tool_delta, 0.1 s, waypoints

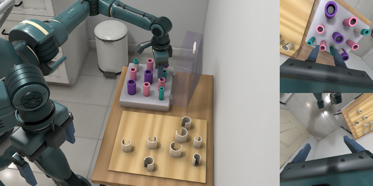R -186 597 391, 0 100 0, 52 0 85, 110. L 74 901 998, 0 100 1, -11 -1 99, 46. Base. Camera 1040, 0 72 70, 100 0 0

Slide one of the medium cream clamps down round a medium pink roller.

R500500500 L528365519500500483500 B500500500
